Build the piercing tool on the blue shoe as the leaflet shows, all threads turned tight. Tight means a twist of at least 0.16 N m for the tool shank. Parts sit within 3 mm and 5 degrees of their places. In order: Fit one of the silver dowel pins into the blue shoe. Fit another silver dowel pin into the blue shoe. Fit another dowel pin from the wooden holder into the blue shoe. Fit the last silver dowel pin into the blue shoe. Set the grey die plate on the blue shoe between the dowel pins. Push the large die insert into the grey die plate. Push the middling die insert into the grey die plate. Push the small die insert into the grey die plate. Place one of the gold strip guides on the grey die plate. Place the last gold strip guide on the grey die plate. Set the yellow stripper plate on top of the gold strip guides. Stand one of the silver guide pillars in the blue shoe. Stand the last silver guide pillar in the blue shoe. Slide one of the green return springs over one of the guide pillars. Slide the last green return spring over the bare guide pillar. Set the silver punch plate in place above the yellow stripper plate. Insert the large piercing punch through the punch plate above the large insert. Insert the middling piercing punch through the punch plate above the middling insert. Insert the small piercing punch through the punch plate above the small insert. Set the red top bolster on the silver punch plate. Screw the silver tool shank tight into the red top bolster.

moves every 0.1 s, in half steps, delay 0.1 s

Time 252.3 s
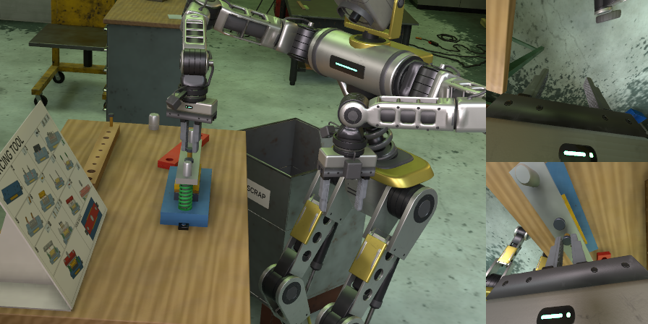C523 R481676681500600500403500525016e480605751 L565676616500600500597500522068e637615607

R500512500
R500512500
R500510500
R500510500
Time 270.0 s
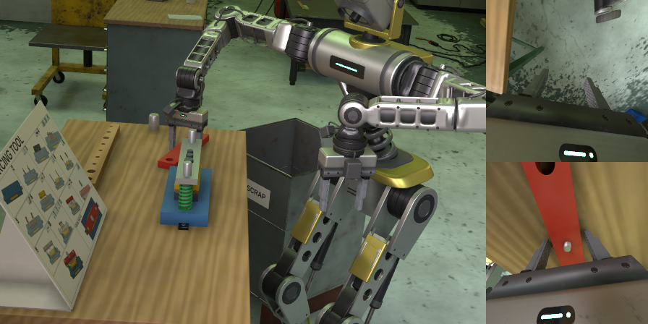C523 R474708757500600500405500532066e499627819 L565676616500600500597500522068e637615607

hold
R500500500500500500500
hold
R500498500
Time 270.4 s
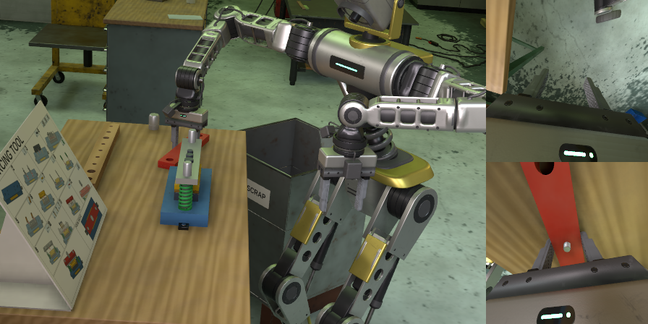C523 R474708757500600500405500532050e499627819 L565676616500600500597500522068e637615607

R500486500
R500468500
R498436499
R500406500
R500390497
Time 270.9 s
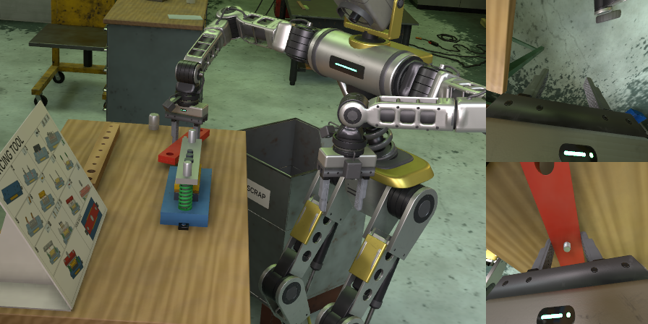C523 R474702757500600500405500532050e501627821 L565676616500600500597500522068e637615607

R500386497
R502386487500498500500
R504394471500496500500
R506422436500492500500
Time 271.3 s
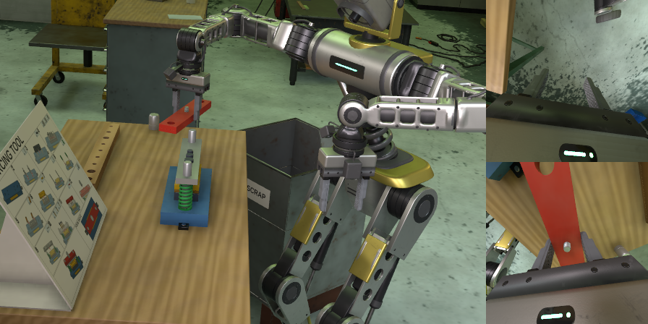C523 R474679756500600500405500532050e502626822 L565676616500600500597500522068e637615607

R508454405500488500500
R510474389500486500500
R511482388499486502500
R512484386497486500500
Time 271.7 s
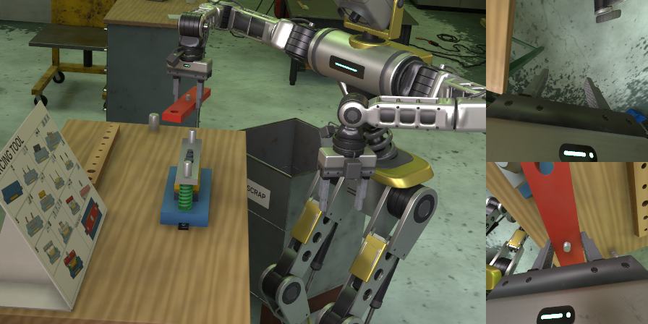C523 R475668739501600501403500524050e490618809 L565676616500600500597500522068e637615607

R512486386498486499500
R512486386500486500500
R511484388499486502500
R511484388499486502500e483474392
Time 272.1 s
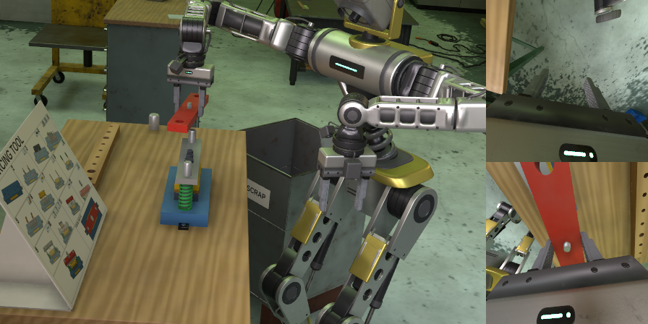C523 R478665715501600501401501514050e480611786 L565676616500600500597500522068e637615607

R511484388497486500500e493476389
R510486392497486500500e499486394
R509492401499486502500e505494403
R507512429499490502500e505504430
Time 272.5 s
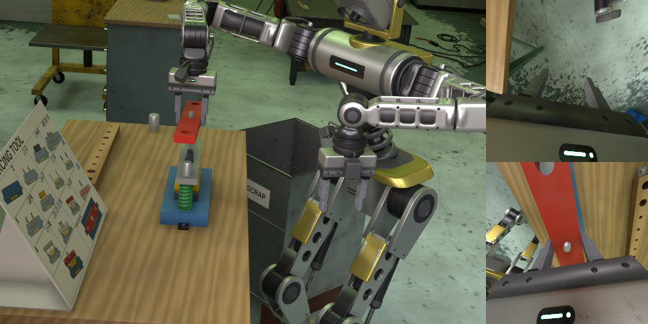C523 R481663691500600500400500504050e478607763 L565676616500600500597500522068e637615607

R503532458e503512458
R497530483e499514487
R498516496e499508494
R499506502e499502502
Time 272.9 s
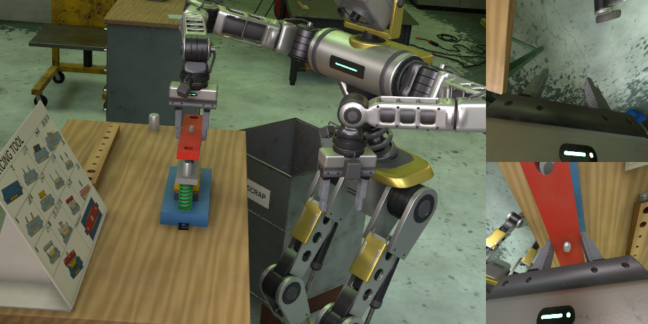C523 R482668680500600500400500499050e479609752 L565676616500600500597500522068e637615607

Re499500504
hold
hold
R500494500500498500500
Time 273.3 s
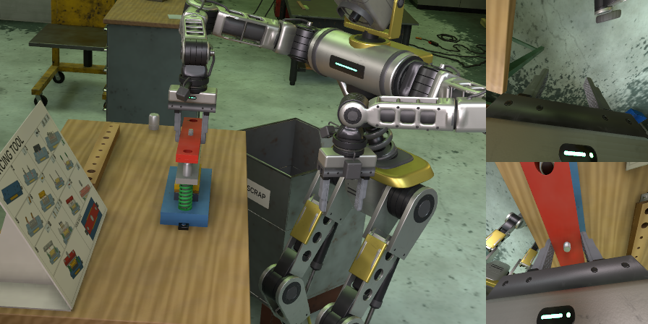C523 R481670681500600500400500499050e479610753 L565676616500600500597500522068e637615607

hold
hold
hold
R503498500
R503502500
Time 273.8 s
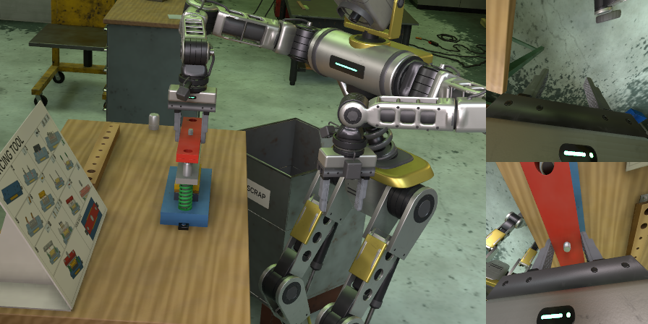C523 R481670681500600500400500498050e479610753 L565676616500600500597500522068e637615607

R503504500
R500506500
R500506500500502500500
R500506500
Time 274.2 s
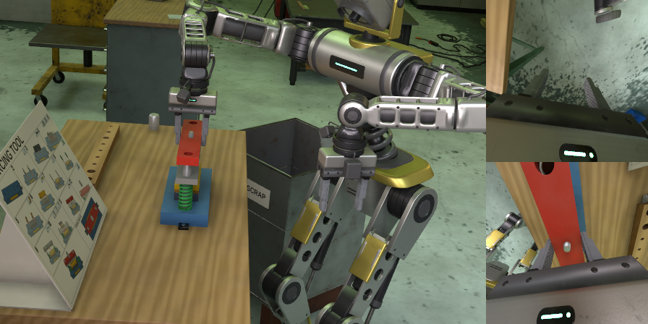C523 R482671681500600500400500499050e479610752 L565676616500600500597500522068e637615607

R502506501
R502508501
R502508501
R500506500
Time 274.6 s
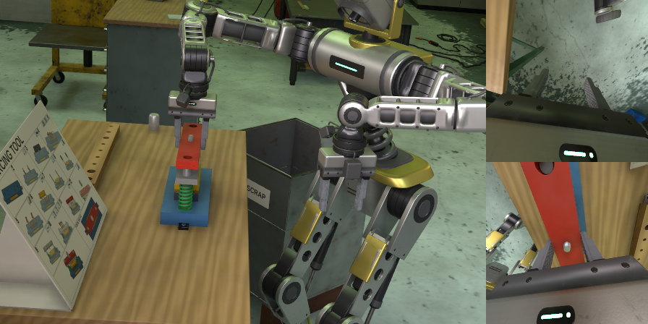C523 R482674681500600500400500499050e478611752 L565676616500600500597500522068e637615607

R500506500
R500506500
R500506500
R501506498
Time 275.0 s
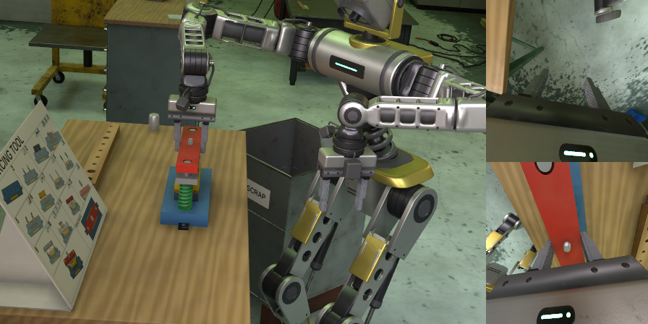C523 R481676681500600500400500499050e478613752 L565676616500600500597500522068e637615607

R500506500
R502506501
R502508501
R500508500
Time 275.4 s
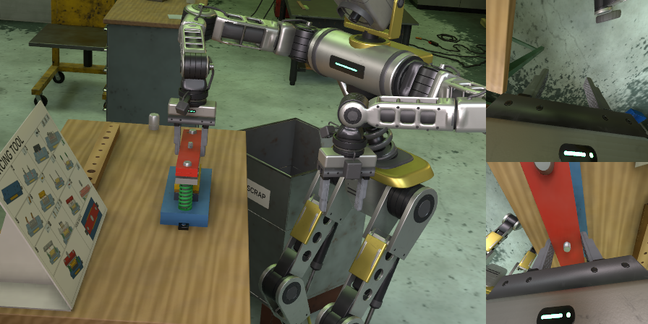C523 R482678681500600500400500499050e478614752 L565676616500600500597500522068e637615607

R500504500
hold
hold
R500496500
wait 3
R500500500500500500510
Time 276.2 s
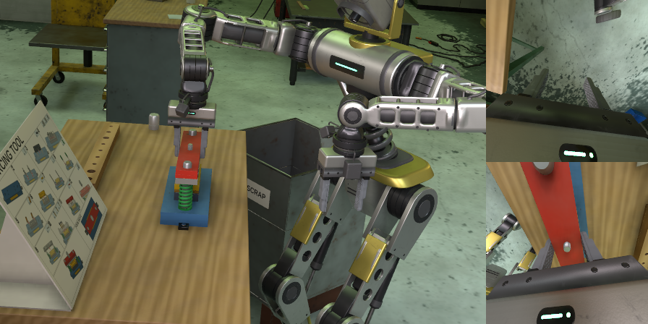C523 R481679681500600500400500499050e478614752 L565676616500600500597500522068e637615607

hold
hold
hold
R500496500
R502486501
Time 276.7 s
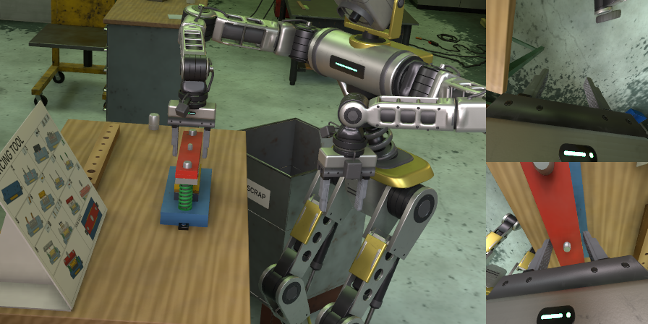C523 R481679681500600500400500499060e478614752 L565676616500600500597500522068e637615607

R502468501
R499440504500498500500
R493428520500494500500
R485442553500484500500
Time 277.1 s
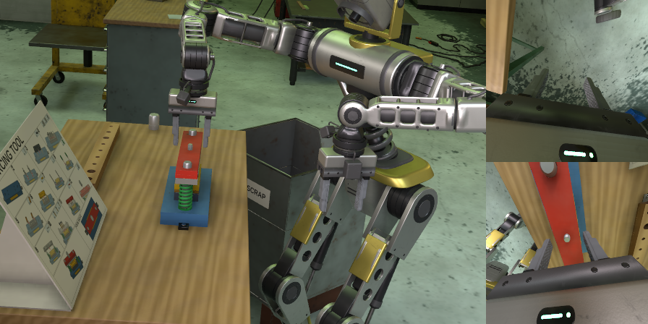C523 R481670681500600500400500498060e478611753 L565676616500600500597500522068e637615607

R477472584500474500500
R471500600500470500500
R470516601502468501500
R471522602503468500500
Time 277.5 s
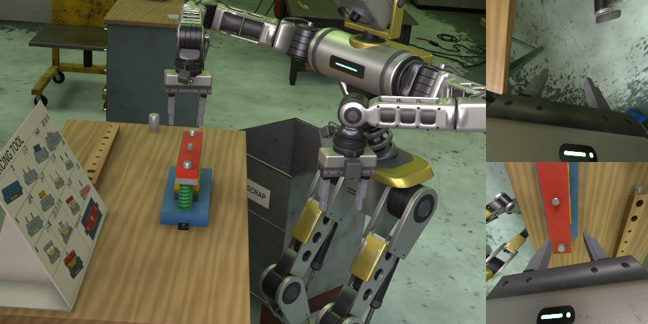C523 R476665699499600499402499480060e478610769 L565676616500600500597500522068e637615607

R470522604501468498500e517518598
R470522604500468500500
R471522602500468500500
R471522602503468500500
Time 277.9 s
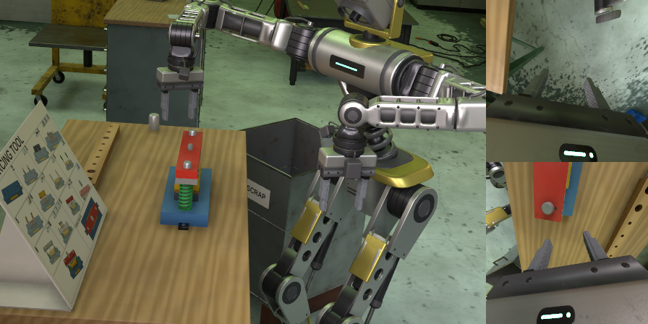C523 R470670721500600499410499457060e481614790 L565676616500600500597500522068e637614607

R470522604503468500500
R470520604500468500500
R470520604500466500488
R470520601502466501500
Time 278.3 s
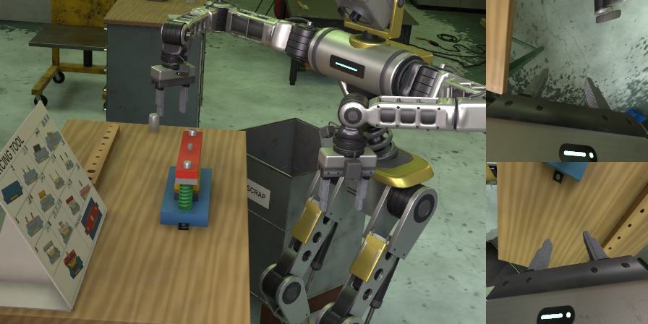C523 R464674743500600499422500437060e490620808 L565676616500600500597500522068e637614607

R470522601502468501500
R470522604500468500500
R470522604501468498500
R471522602503468500500
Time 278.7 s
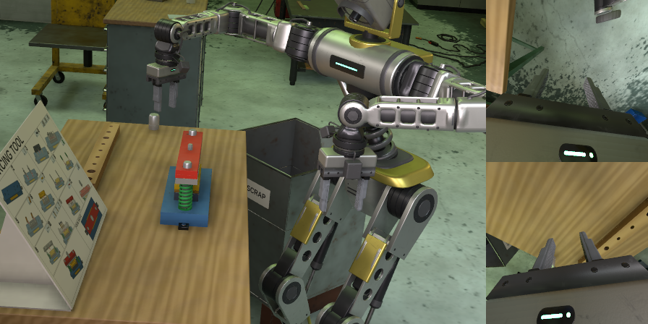C523 R457679765500600499439499421048e501625821 L565676616500600500597500522068e637614607

R471520602502468501500e542516530
R470520604500466500500e539518525
R470522601500466500500e531514519
R472524595502470501500e522508513
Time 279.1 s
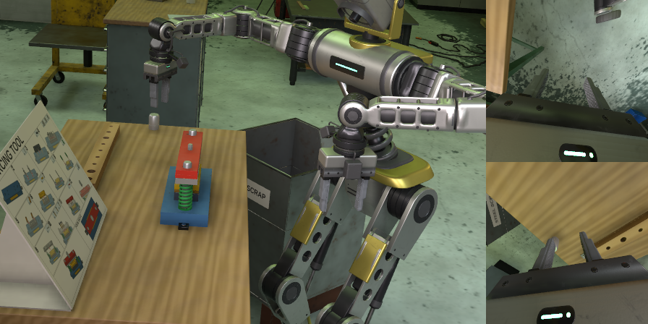C523 R451683787500600499460500408048e510628828 L565676616500600500597500522068e637615607

R478528580502474501500e516506509
R485536553500482500500
R491538526500490500500
R497528510
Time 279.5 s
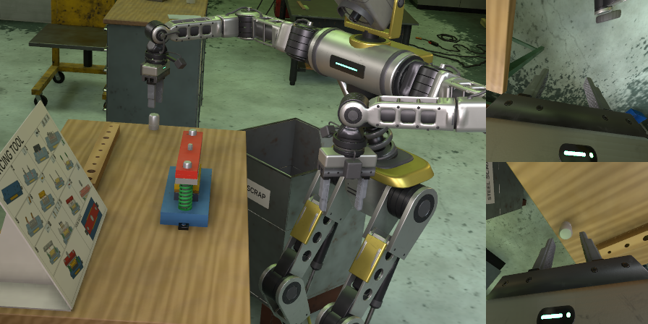C523 R447690802500600499475499403048e513629830 L565676616500600500597500522068e637614607

R499514502
R500506500
hold
R500502500
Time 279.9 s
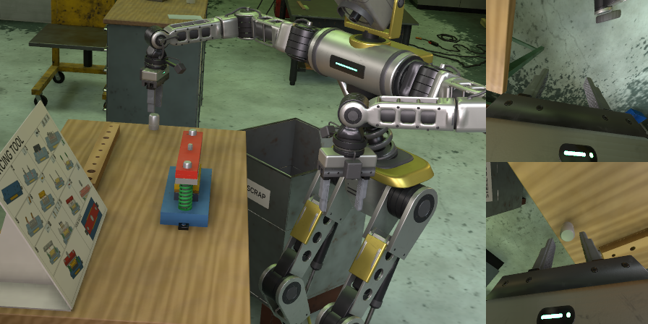C523 R447693802500600500476500403048e513629830 L565676616500600500597500522068e637614607

hold
hold
R500512497
R500526497
R498540499
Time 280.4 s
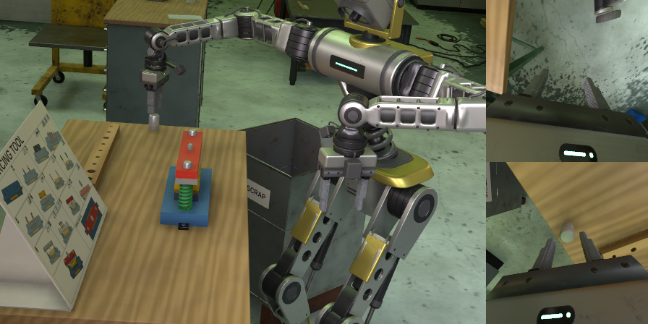C523 R447695802500600500476500403048e513629830 L565676616500600500597500522068e637614607

R500544500
R500534500
R500520500
R500510500502500501500
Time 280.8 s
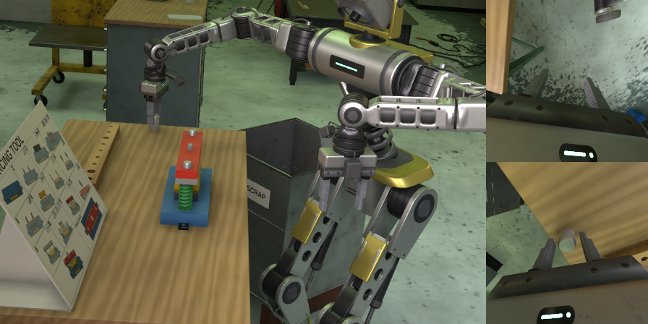C523 R447703802500600500476500403048e511628829 L565676616500600500597500522068e637614607

hold
R500502500
hold
R500500500500500500473
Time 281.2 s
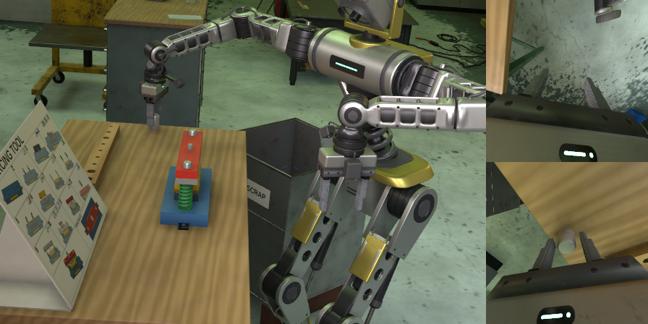C523 R447704802500600501476500403048e511628828 L565676616500600500597500522068e637614607

hold
hold
hold
R500492500
R501480498
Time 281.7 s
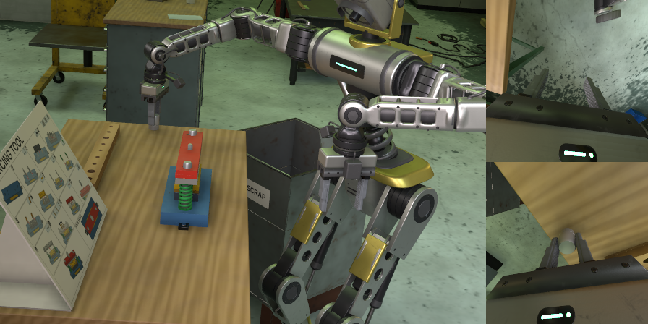C523 R447704802500600501476500403031e511628828 L565676616500600500597500522068e637614607

R504462488500496500500
R508444469500490500500
R515440444500484500500
R522450420500476500500
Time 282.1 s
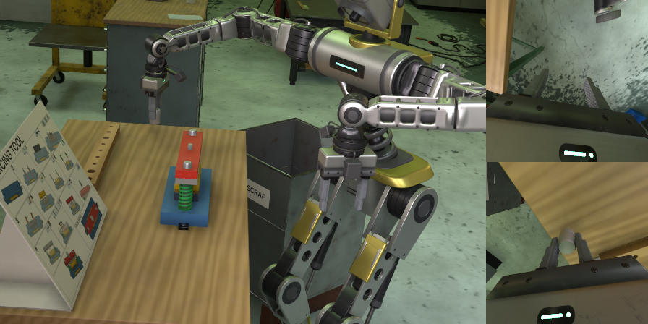C523 R448697799500600501479500402031e512628829 L565676616500600500597500522068e637614607

R526460405500472500500
R528464402498470499500
R529464400498470499500
R529464400500468500500
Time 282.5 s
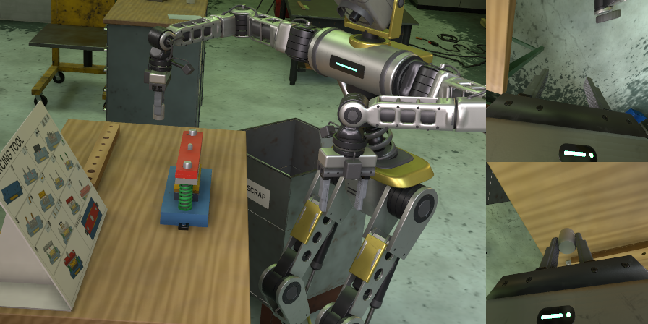C523 R453688781500600500498500400031e508627827 L565676616500600500597500522068e637614607

R527464399500468500500
R529464400498468499500
R529464400498470499500
R529462400500470500500e452476444
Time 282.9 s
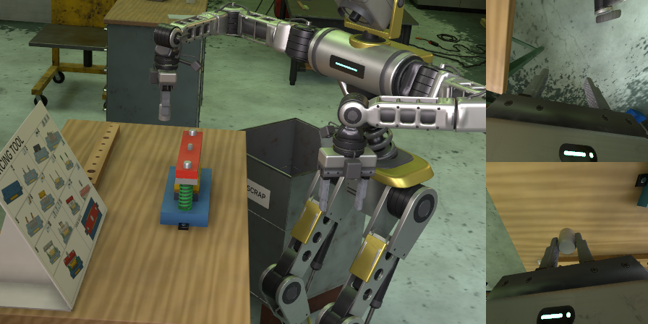C523 R459680759500600500521500402031e499625819 L565676616500600500597500522068e637614607

R527462399500470500500e450466435
R527464399500468500500e453466432
R529464400500470500500
R529464400498470499500
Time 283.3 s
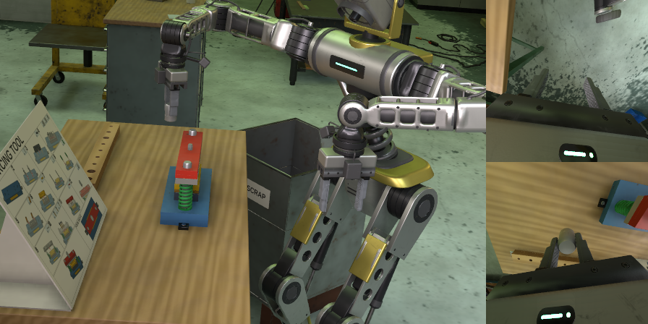C523 R465673738500600501543501410031e488619806 L565676616500600500597500522068e637615607

R529464400498470499500
R529464400500468500500
R529462400500468500500
R529462400500470500500
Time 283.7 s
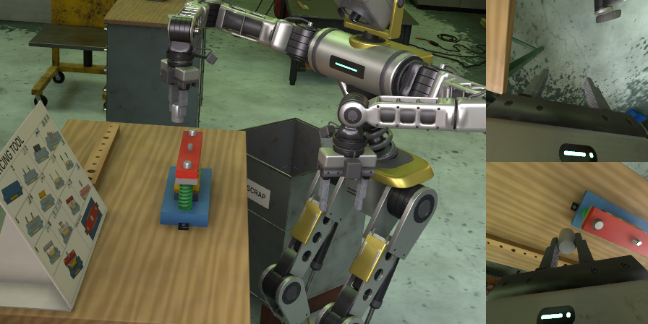C523 R471665717500600501562500422031e481613788 L565676616500600500597500522068e637615607

R529462400497470500500e491470405
R529464400497468500500e498470406
R527474404500470500500e503482406
R526496408500472500500e506494409
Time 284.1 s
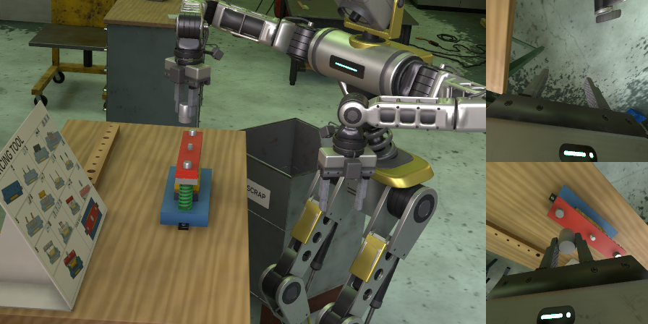C523 R477658696500600500578500438031e478607768 L565676616500600500597500522068e637614607

R521520429500478500500e506506433
R511538464499488502500e502514467
R503540490e497516493
R500528500e497512500
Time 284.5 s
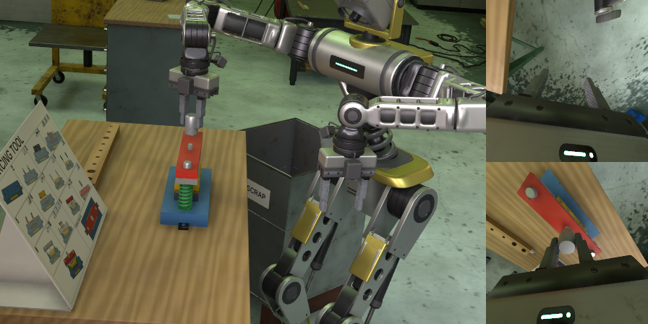C523 R482661681500600500587500451031e479608753 L565676616500600500597500522068e637615607

R500512500e499506502
R500504500e499502504
R499500502500490500500e500498500
R499498502500472500500
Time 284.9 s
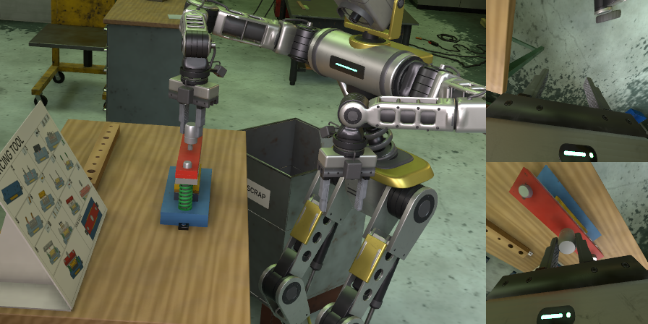C523 R482665680500600500587500451031e479609753 L565676616500600500597500522068e637615607

R500498500500460500500
R500498500500456500500
R500498500500462500500
R500498500500474500500
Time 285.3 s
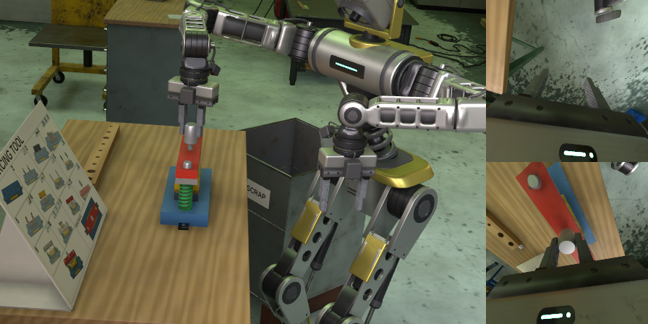C523 R481665681500600500597500475031e479610753 L565676616500600500597500522068e637615607

R500498500500484500500
R500498500500490500500
hold
hold
